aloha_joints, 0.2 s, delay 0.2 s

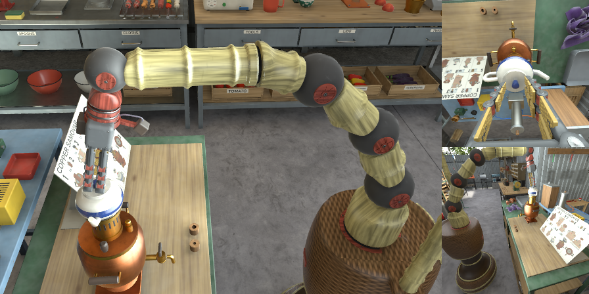R joints -13 28 10 51 0 77 4, 773 175 446, 24 5 -97, -16 99 1, 44. Torso joints 151. Camera 458 771 1072, 4 -76 -65, -100 -8 3
[-0.231, 0.485, 0.181, 0.886, -0.004, 1.339, 0.076, 0.33, 0.151]

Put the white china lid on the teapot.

[-0.232, 0.504, 0.099, 0.795, -0.004, 1.492, 0.077, 0.33, 0.151]
